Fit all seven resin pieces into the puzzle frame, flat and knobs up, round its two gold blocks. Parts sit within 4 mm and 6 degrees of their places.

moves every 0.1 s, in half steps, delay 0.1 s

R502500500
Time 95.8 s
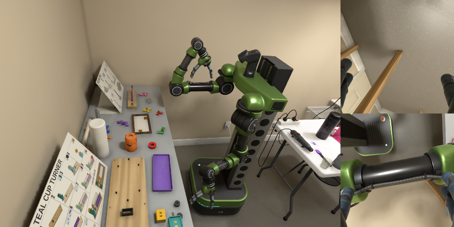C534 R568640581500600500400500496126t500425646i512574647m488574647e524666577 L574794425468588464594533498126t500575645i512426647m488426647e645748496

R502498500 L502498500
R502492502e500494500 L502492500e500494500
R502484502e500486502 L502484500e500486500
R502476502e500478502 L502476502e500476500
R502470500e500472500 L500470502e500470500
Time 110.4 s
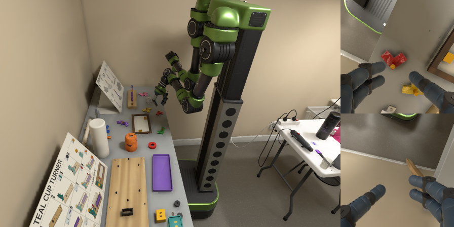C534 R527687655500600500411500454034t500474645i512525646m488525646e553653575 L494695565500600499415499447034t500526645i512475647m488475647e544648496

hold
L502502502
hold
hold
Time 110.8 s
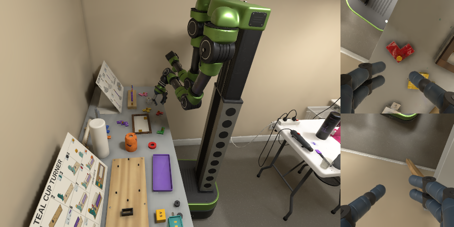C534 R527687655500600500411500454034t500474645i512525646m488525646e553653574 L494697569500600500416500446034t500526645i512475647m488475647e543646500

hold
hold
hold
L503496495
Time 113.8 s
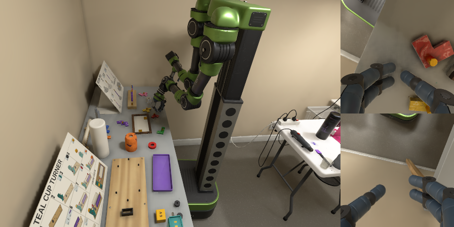C534 R527687655500600500411500454034t500474645i512525646m488525646e553653575 L493713569500600500416500446013t500516646i512486647m488486647e542646500

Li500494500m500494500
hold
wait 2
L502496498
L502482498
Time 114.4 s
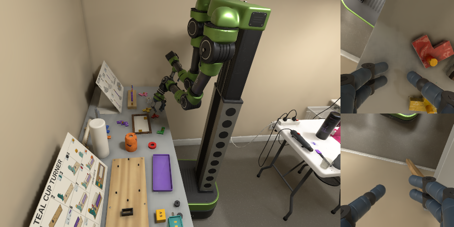C534 R527687655500600500411500454034t500474645i512525646m488525646e553653575 L493713569500600500416500446027t500523646i512478647m488478647e542646500

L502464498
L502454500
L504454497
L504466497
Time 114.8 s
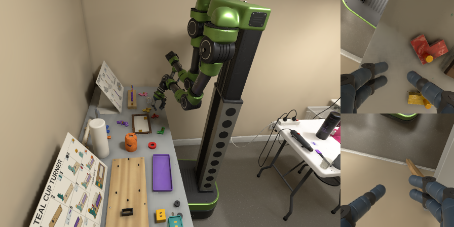C534 R527687655500600500411500454034t500474645i512525646m488525646e553653575 L493708569500600500416500446027t500523646i512478647m488478647e542647499

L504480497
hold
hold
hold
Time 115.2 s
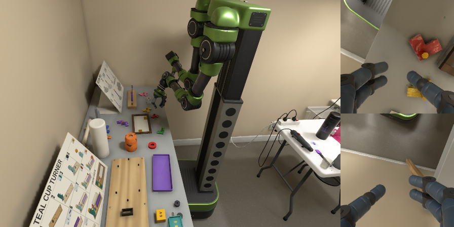C534 R527687655500600500411500454034t500474645i512525646m488525646e553653575 L493704569500600500416500446027t500523646i512478647m488478647e543647499

L480488471
L463480446
L455490437
L466508448
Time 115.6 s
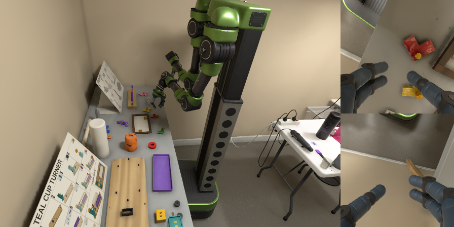C534 R527687655500600500411500454034t500474645i512525646m488525646e553653575 L490702565500600500416500446027t500523646i512478647m488478647e542648496

L479514467500500502500
hold
hold
hold
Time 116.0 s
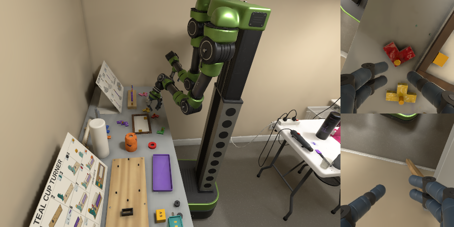C534 R527687655500600500411500454034t500474645i512525646m488525646e553653575 L485703558500600500416500446027t500523646i512478647m488478647e543649492

hold
L501516496t500495500i500505500m500505500
L501530496
L502536498t500495500i500505500m500505500
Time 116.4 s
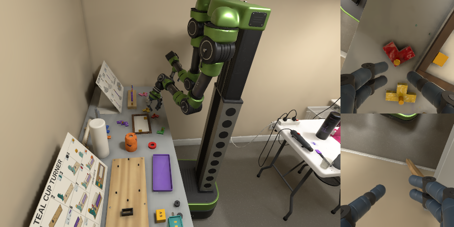C534 R527687655500600500411500454034t500474645i512525646m488525646e553653575 L485704558500600500416500446026t500522646i512479647m488479647e543649492

L502532500t500495500i500506500m500506500
L502528500t500495500i500505500m500505500
L502526498t500495500i500506500m500506500
L502516498t500495500i500506500m500506500
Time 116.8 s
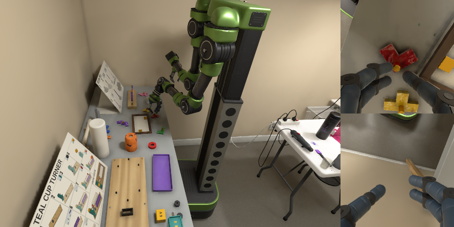C534 R527687655500600500411500454034t500474645i512525646m488525646e553653575 L485710558500600500416500446013t500515646i512486647m488486647e542649492

L502508498t500495500i500506500m500506500
Lt500499500i500501500m500506500
Lt500498499i500503499m500501499
Lt500495498i500505498m500502499
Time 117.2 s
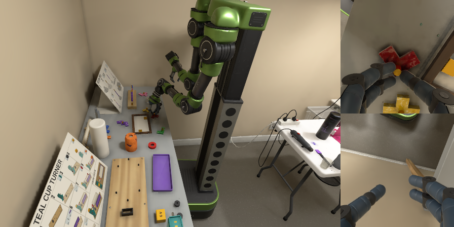C534 R527687655500600500411500454034t500474645i512525646m488525646e553653575 L485712558500600500416500446004t500512646i512489648m488492647e542649492

hold
hold
L502480498m500501499
L501460496502496500500
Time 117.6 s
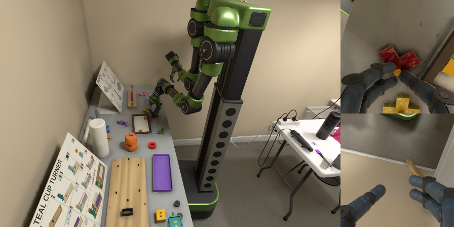C534 R527687655500600500411500454034t500474645i512525646m488525646e553653575 L485713558500600500416500446002t500511646i512489647m488494646e542649492

L502450489507480505500
L502454479518458511500
L502462469537444522500
L501468463552436529500
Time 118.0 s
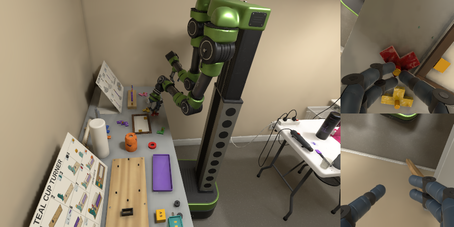C534 R527687655500600500411500454034t500474645i512525646m488525646e553653575 L485706557497600504422500437002t500511646i512489648m488495645e544650490

L502476457558430528500
L501480453559424519500
L499482451556418506500
L497486452552416494500
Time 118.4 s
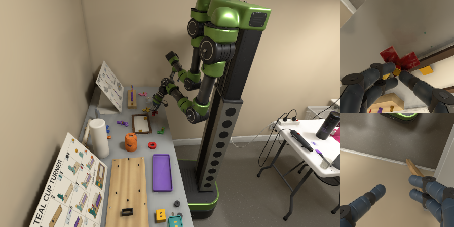C534 R527687655500600500411500454034t500474645i512525646m488525646e553653575 L485701550474592530453515413002t500511646i512489648m488495645e552653475

L495488452550414484500
L495492452546414477500
L495494452543414471500
L495494454541414468500
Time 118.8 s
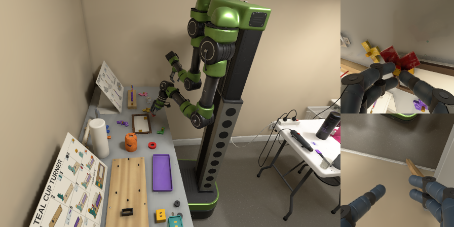C534 R527687655500600500411500454034t500474645i512525646m488525646e553653575 L483698542461583540503545411002t500511646i512489648m488495645e557653467

L495496454538414464500
L495496454538414464500
L495498454540416464500
L495498454540416466500
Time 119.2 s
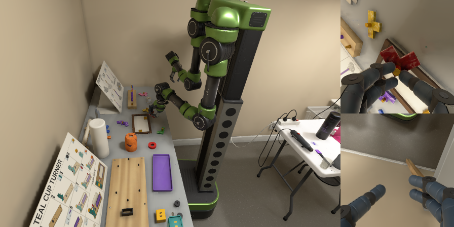C534 R527687655500600500411500454034t500474645i512525646m488525646e553653575 L482698535456581539549557435002t500511646i512489648m488495645e559653465

L497498454540416466500
L497498454540414466500
L497500452538414464500
L495502452533414461500
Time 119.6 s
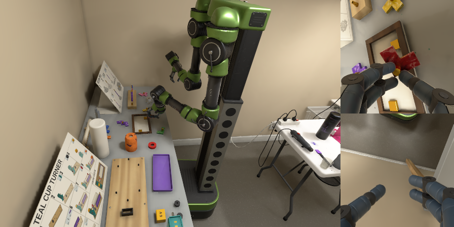C534 R527687655500600500411500454034t500474645i512525646m488525646e553653575 L481698526454582535585552492002t500511646i512489648m488495645e565652463

L493502452529414458500
L491502453522414455500t500497499i500506497
L491504455509416449500
L492506457497420443500
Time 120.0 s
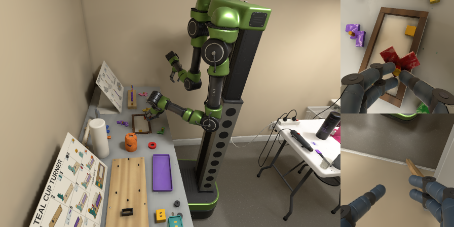C534 R527687655500600500411500454034t500474645i512525646m488525646e553653575 L480698518459587527585526546002t500511646i512489648m488495645e568652463

L491510461486426438500
L491514463477434435500
L492516469480444447500
L495516476485458466500
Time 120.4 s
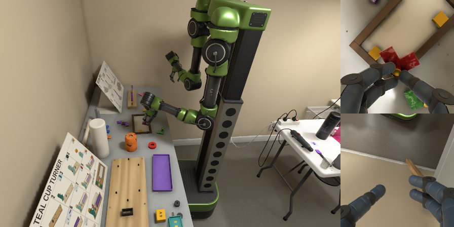C534 R527687655500600500411500454034t500474645i512525646m488525646e553653575 L479700511480597511564505577002t500511646i512489647m488495645e559653467

L499512486493474483500
L503506493497488494500
hold
hold
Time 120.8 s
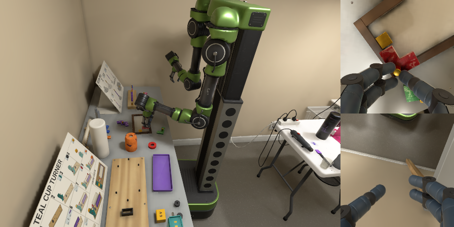C534 R527687655500600500411500454034t500474645i512525646m488525646e553653575 L479703507500600500543500590002t500511646i512489647m488495645e554653469

hold
L503504504501496504500
L503508507502492508500
L505520505502492508500
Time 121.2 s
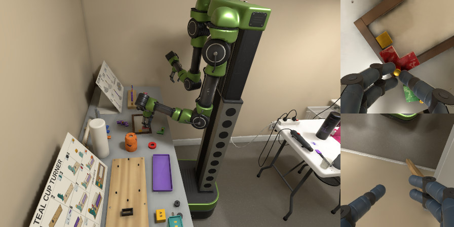C534 R527687655500600500411500454034t500474645i512525646m488525646e553653575 L479703507499600500543500590002t500511646i512489647m488495645e554653469

L504528501
L502528500
L502520500
L502514500
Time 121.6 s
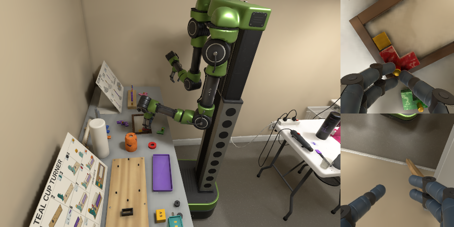C534 R527687655500600500411500454034t500474645i512525646m488525646e553653575 L479707508496600500539501592002t500511646i512489647m488495645e557653468

L502510498
L501508496
L501506494
L503506495
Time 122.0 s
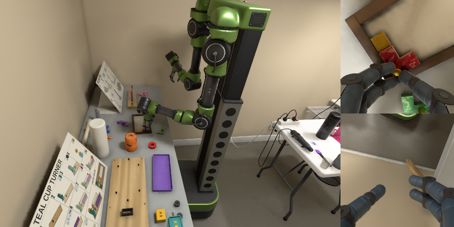C534 R527687655500600500411500454034t500474645i512525646m488525646e553653575 L479710508496600501539501592002t500511646i512489647m488495645e557653468

hold
L502504498
hold
L502500500
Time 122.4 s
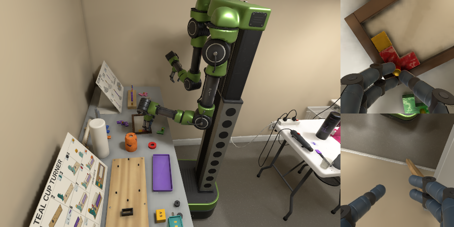C534 R527687655500600500411500454034t500474645i512525646m488525646e553653575 L479711508496600501539501592002t500511646i512489647m488495645e557653468

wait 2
Lt500498499i500503499
Lt500501500i500501500
Lt500502500i500499500m500498500
Lt500503500i500497500m500497500
Lt500504500i500496500m500495500
Lt500508500i500492500m500490501
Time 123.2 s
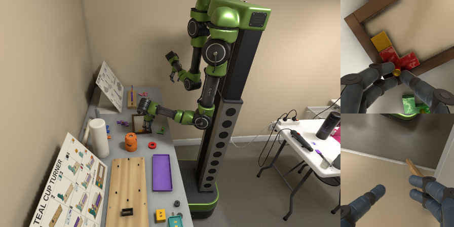C534 R527687655500600500411500454034t500474645i512525646m488525646e553653575 L479711508496600501539501592005t500513646i512487647m488493645e557653468

Lt500509500i500492499m500487501
Lm500489501
Lt500504500
hold
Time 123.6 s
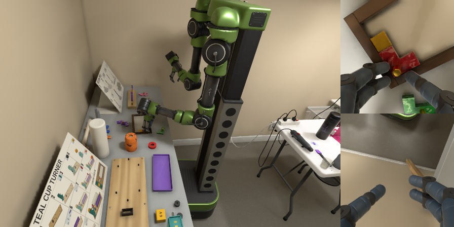C534 R527687655500600500411500454034t500474645i512525646m488525646e553653575 L479711508496600501539501592024t500521646i512479646m488482646e557653468

Lm500498500
L502498498
L502486498
L502468498
L512452500500502500500
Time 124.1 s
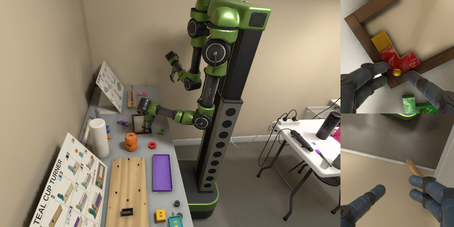C534 R527687655500600500411500454034t500474645i512525646m488525646e553653575 L479711508496600501539501592028t500523646i512478646m488478646e557653468

L529442503500508498500
L554446508499516496500
L580456511499522496500
L598476514499526494500
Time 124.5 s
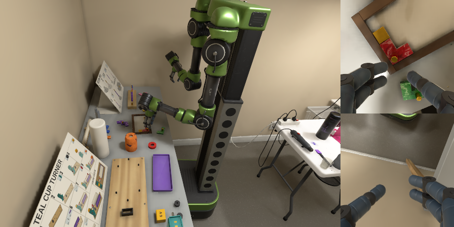C534 R527687655500600500411500454034t500474645i512525646m488525646e553653575 L483701508497600501543501590028t500523646i512478646m488478646e559653467

L609500514499528494500
L596520512499524496500
L569532509500518498500
L540528505
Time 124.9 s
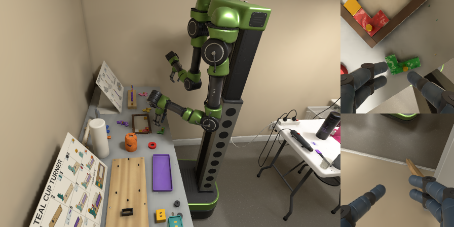C534 R527687655500600500411500454034t500474645i512525646m488525646e553653575 L500700511499600500557500582028t500523646i512478646m488478646e569652462

L518518501
hold
hold
hold
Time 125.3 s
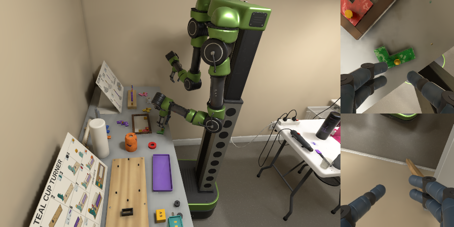C534 R527687655500600500411500454034t500474645i512525646m488525646e553653575 L505704512500600500560500580028t500523646i512478646m488478646e572651460

L500514500t500495500i500503500m500503500
L498528502500502500500i500504500m500504500
L500536502t500495500m500504500
L500532500t500495500i500504500m500504500
